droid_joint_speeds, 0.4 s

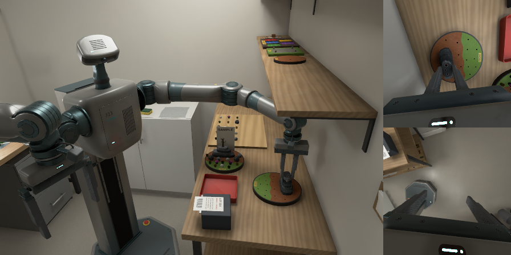R joints -8 120 20 118 -60 85 -146, 433 -444 321, 0 0 -100, 0 -100 0, 128. L joints 90 27 -98 52 95 -84 -46, 787 300 82, -1 0 -100, -94 -34 0, 33. Torso joints 717. Base. Camera 975 -660 780, -52 73 -44, 83 55 -6

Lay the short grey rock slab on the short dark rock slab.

[0.00, 0.00, 0.00, 0.00, 0.00, 0.00, 0.00, 0.00, -0.03, 0.00, 0.00, -0.01, -0.01, 0.02, 0.00, 0.79, 0.000, 0.000, 0.000, 0.000]
